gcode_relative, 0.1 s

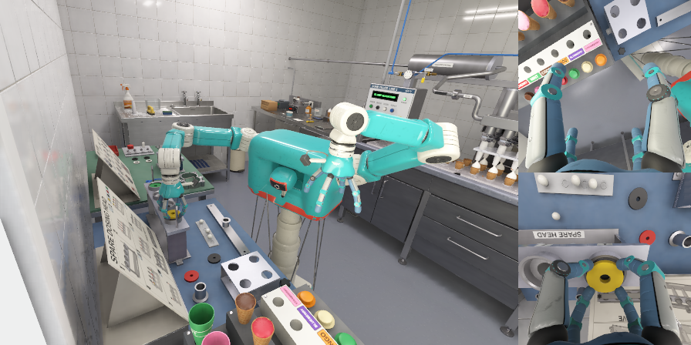R 534 -200 198, 1 1 -100, 90 43 1, 47, tips 0 -30 123, 31 0 123, 0 31 123, -30 0 123. L 390 322 418, 0 0 -100, 0 -100 0, 126, tips 0 73 123, 73 0 123, 0 -73 123, -73 0 123. Base. Camera 1000 534 736, -73 -55 -39, -63 77 8

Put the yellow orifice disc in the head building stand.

T1 G91 G1 X0.0 Y0.0 Z0.0 A0.0 B0.0 C0.0 S51.7
T1 M100 (thumb) 0.0 -1.2 0.1
T1 M100 (index) 1.3 0.0 0.0
T1 M100 (middle) 0.0 1.4 0.1
T1 M100 (ring) -2.4 0.0 0.1
